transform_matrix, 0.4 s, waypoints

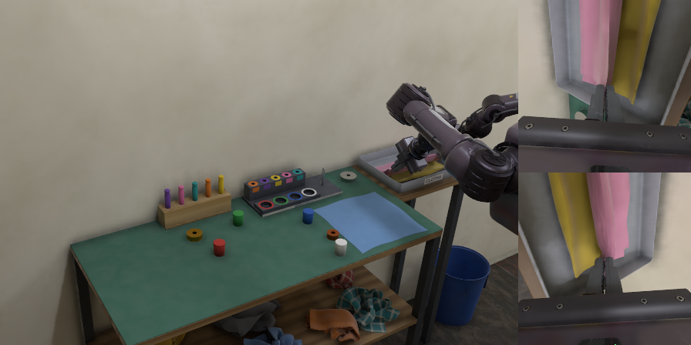R 633 -227 56, 61 3 -79, 79 4 61, 3. L 622 -16 56, 61 3 -79, -79 -4 -62, 2. Base. Camera -758 1285 1038, 76 -43 -49, -47 -88 4
right matrix: -0.045 0.788 0.614 0.633 0.999 0.036 0.027 -0.227 0.000 0.615 -0.789 0.056; gripper: 0.003
left matrix: 0.050 -0.787 0.614 0.622 -0.999 -0.042 0.028 -0.016 0.004 -0.615 -0.789 0.056; gripper: 0.002
base: 0.000 0.000 0.000

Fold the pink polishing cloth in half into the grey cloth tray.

right matrix: -0.045 0.788 0.614 0.626 0.999 0.036 0.026 -0.228 -0.002 0.615 -0.789 0.048; gripper: 0.001
left matrix: 0.051 -0.787 0.614 0.615 -0.999 -0.042 0.029 -0.016 0.003 -0.615 -0.788 0.048; gripper: 0.001
